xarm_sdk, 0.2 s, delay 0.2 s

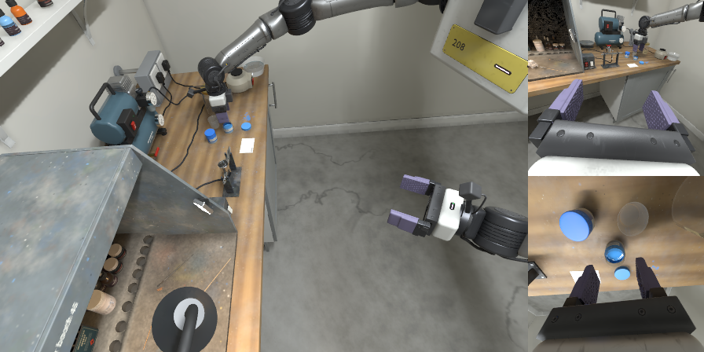R 660 -432 86, 0 0 -100, -28 -96 0, 58. L 385 187 204, 64 -77 -7, -77 -64 -7, 94. Base. Camera 707 407 731, -11 -61 -79, -94 33 -12
right.set_servo_cartesian([659.9, -432.0, 85.9, 179.9, -0.1, -16.3])
right.set_gripper_position(524)
left.set_servo_cartesian([384.7, 187.1, 203.6, -136.4, -84.5, -93.9])
left.set_gripper_position(850)
base.move(0.0, 0.0, 0.0)

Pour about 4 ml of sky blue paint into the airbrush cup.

right.set_servo_cartesian([660.3, -430.5, 76.0, 179.9, -0.1, -16.3])
right.set_gripper_position(443)
left.set_servo_cartesian([386.1, 184.4, 198.3, -144.6, -83.8, -85.7])
left.set_gripper_position(561)
base.move(-0.1, -0.2, 0.0)
